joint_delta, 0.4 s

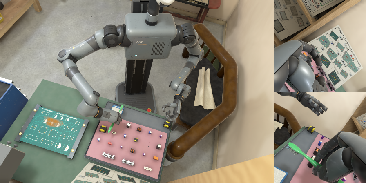R joints 8 67 -10 118 107 -67 -37, 459 -220 128, -13 25 -96, 38 91 19, 7, tips 17 34 123, 25 59 125, 6 57 125, -13 54 121. L joints -14 38 -31 130 13 -13 111, 480 57 177, 25 -97 1, -95 -25 21, 12, tips 17 -27 107, 26 -66 109, 6 -44 75, -13 -40 67. Torso joints 656. Base. Camera 863 -225 1164, -48 13 -87, 11 99 8

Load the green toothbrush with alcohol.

R451559475590370562466493t504529487i499482493m500491496r500495498 L500500500501500499500501t500500500i500500500m500500499r500501500 B500500500
